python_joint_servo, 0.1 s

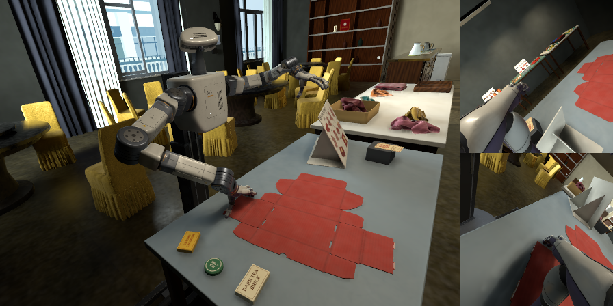R joints 56 72 -90 104 113 -45 -78, 392 -280 -6, 0 1 -100, 1 100 1, 96, tips 16 -37 106, 21 130 107, 4 132 107, -13 130 105, -30 124 84. L joints 74 80 -55 121 81 -54 20, 528 289 357, 31 -14 -94, -85 40 -34, 96, tips 15 37 106, 21 -130 107, 3 -130 108, -13 -131 104, -31 -125 83. Torso joints 693. Base. Camera 829 -958 597, -51 76 -40, 85 52 -8
right.servo_j([0.983, 1.255, -1.571, 1.823, 1.964, -0.792, -1.356])
right.gripper.move(0.096)
right.move_thumb(0.016, -0.037, 0.106)
right.move_index(0.021, 0.130, 0.107)
right.move_middle(0.004, 0.132, 0.107)
right.move_ring(-0.013, 0.130, 0.105)
right.move_little(-0.030, 0.124, 0.084)
left.servo_j([1.294, 1.398, -0.959, 2.114, 1.406, -0.936, 0.345])
left.gripper.move(0.096)
left.move_thumb(0.015, 0.037, 0.106)
left.move_index(0.021, -0.130, 0.107)
left.move_middle(0.003, -0.130, 0.108)
left.move_ring(-0.013, -0.131, 0.104)
left.move_little(-0.031, -0.125, 0.083)
torso.move(0.693)
base.move(0.000, 0.000, 0.000)

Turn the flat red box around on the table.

right.servo_j([0.977, 1.262, -1.567, 1.815, 1.977, -0.799, -1.377])
right.move_thumb(0.015, -0.036, 0.107)
right.move_index(0.021, 0.129, 0.107)
right.move_middle(0.004, 0.130, 0.108)
right.move_little(-0.031, 0.125, 0.084)
left.servo_j([1.295, 1.396, -0.959, 2.113, 1.405, -0.938, 0.346])
left.move_thumb(0.015, 0.036, 0.106)
left.move_middle(0.004, -0.130, 0.108)
left.move_ring(-0.013, -0.131, 0.105)
left.move_little(-0.030, -0.125, 0.084)
